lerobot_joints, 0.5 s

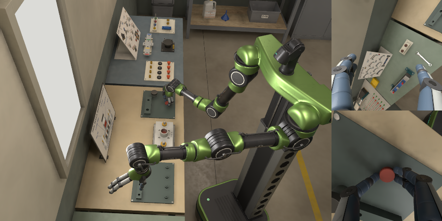R joints 62 12 81 -12 -55 -161, 313 -696 875, 0 0 -100, -21 98 0, 30, tips 0 -24 146, 12 23 147, -12 23 147. L joints -4 92 12 3 -115 4, 845 159 1351, 49 -4 -87, -87 -1 -49, 126, tips 0 75 145, 12 -74 147, -12 -74 147. Torso joints 737. Base. Camera 972 828 2561, -27 -63 -73, -93 35 4
{"right_j1.pos": 62.0, "right_j2.pos": 12.0, "right_j3.pos": 81.0, "right_j4.pos": -12.3, "right_j5.pos": -54.6, "right_j6.pos": -160.5, "right_grip.pos": 24, "right_thumb_x.pos": 0.0, "right_thumb_y.pos": -24.4, "right_thumb_z.pos": 145.7, "right_index_x.pos": 11.5, "right_index_y.pos": 22.9, "right_index_z.pos": 146.6, "right_middle_x.pos": -11.5, "right_middle_y.pos": 23.1, "right_middle_z.pos": 146.8, "left_j1.pos": -4.2, "left_j2.pos": 92.4, "left_j3.pos": 12.2, "left_j4.pos": 2.9, "left_j5.pos": -114.7, "left_j6.pos": 4.4, "left_grip.pos": 100, "left_thumb_x.pos": 0.0, "left_thumb_y.pos": 75.2, "left_thumb_z.pos": 145.4, "left_index_x.pos": 11.5, "left_index_y.pos": -74.1, "left_index_z.pos": 146.5, "left_middle_x.pos": -11.5, "left_middle_y.pos": -74.1, "left_middle_z.pos": 146.5, "t1.pos": 736.9, "forward.pos": 0.0, "left.pos": 0.0, "turn_left.pos": 0.0}

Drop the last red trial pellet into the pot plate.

{"right_j1.pos": 62.0, "right_j2.pos": 12.0, "right_j3.pos": 80.8, "right_j4.pos": -12.2, "right_j5.pos": -54.6, "right_j6.pos": -160.5, "right_grip.pos": 10, "right_thumb_x.pos": 0.0, "right_thumb_y.pos": -14.8, "right_thumb_z.pos": 142.5, "right_index_x.pos": 11.5, "right_index_y.pos": 16.6, "right_index_z.pos": 145.3, "right_middle_x.pos": -11.5, "right_middle_y.pos": 16.3, "right_middle_z.pos": 144.6, "left_j1.pos": -4.2, "left_j2.pos": 92.5, "left_j3.pos": 12.1, "left_j4.pos": 2.9, "left_j5.pos": -114.7, "left_j6.pos": 4.4, "left_grip.pos": 100, "left_thumb_x.pos": 0.0, "left_thumb_y.pos": 75.2, "left_thumb_z.pos": 145.4, "left_index_x.pos": 11.5, "left_index_y.pos": -74.1, "left_index_z.pos": 146.5, "left_middle_x.pos": -11.5, "left_middle_y.pos": -74.1, "left_middle_z.pos": 146.5, "t1.pos": 736.8, "forward.pos": 0.0, "left.pos": 0.0, "turn_left.pos": 0.0}
